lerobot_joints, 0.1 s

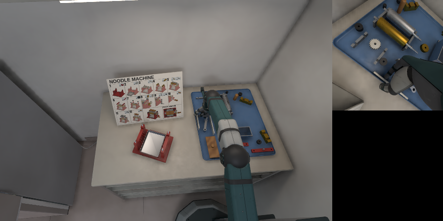R joints 93 64 48 64 92, 59 -699 36, 60 -11 -80, -80 2 -60, 7, tips 15 31 124, 15 63 125, 7 44 74. Torso joints 568. Base. Camera 311 -144 1012, -5 -53 -85, -100 9 0
{"j1.pos": 92.8, "j2.pos": 64.2, "j3.pos": 47.6, "j4.pos": 64.2, "j5.pos": 91.9, "grip.pos": 8, "thumb_x.pos": 15.3, "thumb_y.pos": 30.8, "thumb_z.pos": 124.3, "index_x.pos": 15.5, "index_y.pos": 62.8, "index_z.pos": 125.3, "middle_x.pos": 6.5, "middle_y.pos": 43.7, "middle_z.pos": 74.3, "t1.pos": 568.3, "forward.pos": 0.0, "left.pos": 0.0, "turn_left.pos": 0.0}

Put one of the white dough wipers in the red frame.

{"j1.pos": 92.8, "j2.pos": 64.8, "j3.pos": 47.9, "j4.pos": 63.1, "j5.pos": 91.9, "grip.pos": 8, "thumb_x.pos": 15.3, "thumb_y.pos": 30.7, "thumb_z.pos": 124.3, "index_x.pos": 15.3, "index_y.pos": 63.2, "index_z.pos": 125.4, "middle_x.pos": 6.5, "middle_y.pos": 44.1, "middle_z.pos": 74.1, "t1.pos": 568.3, "forward.pos": 0.0, "left.pos": 0.0, "turn_left.pos": 0.0}
